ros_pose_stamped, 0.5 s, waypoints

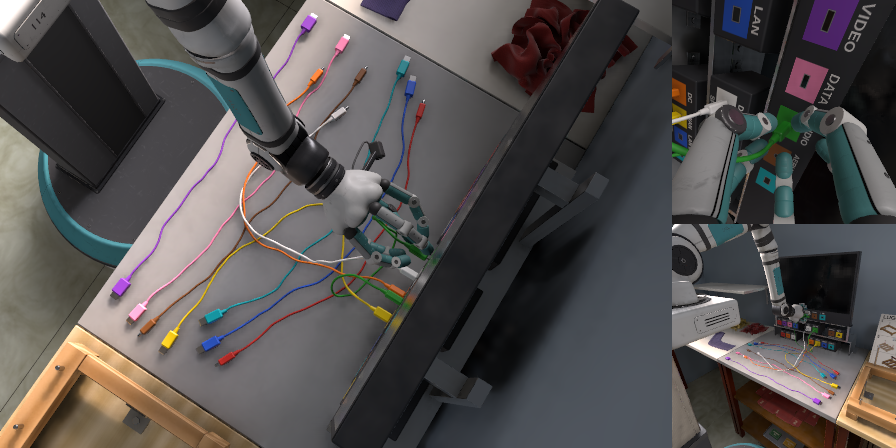R 738 -10 232, 93 -4 -38, 28 -60 75, 45, tips 0 -25 147, 24 -7 147, 27 34 152, -14 20 147, -23 -7 147. Base. Camera 748 -245 1274, -11 19 -98, 85 53 1
pose: {position: {x: 0.7379, y: -0.0100, z: 0.2319}, orientation: {x: 0.748, y: 0.359, z: 0.492, w: 0.264}}
gripper: {position: 0.0454}
thumb: {thumb_x: 0.0000, thumb_y: -0.0246, thumb_z: 0.1467}
index: {index_x: 0.0238, index_y: -0.0071, index_z: 0.1471}
middle: {middle_x: 0.0269, middle_y: 0.0335, middle_z: 0.1516}
ring: {ring_x: -0.0144, ring_y: 0.0198, ring_z: 0.1467}
little: {little_x: -0.0231, little_y: -0.0074, little_z: 0.1465}
base: {forward: 0.0000, left: 0.0000, turn_left: 0.000}

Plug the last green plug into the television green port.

pose: {position: {x: 0.7329, y: -0.0102, z: 0.2303}, orientation: {x: 0.722, y: 0.364, z: 0.523, w: 0.268}}
gripper: {position: 0.0127}
thumb: {thumb_x: 0.0000, thumb_y: -0.0141, thumb_z: 0.1469}
index: {index_x: 0.0129, index_y: -0.0040, index_z: 0.1464}
middle: {middle_x: 0.0086, middle_y: 0.0121, middle_z: 0.1469}
ring: {ring_x: -0.0084, ring_y: 0.0110, ring_z: 0.1470}
little: {little_x: -0.0132, little_y: -0.0042, little_z: 0.1468}
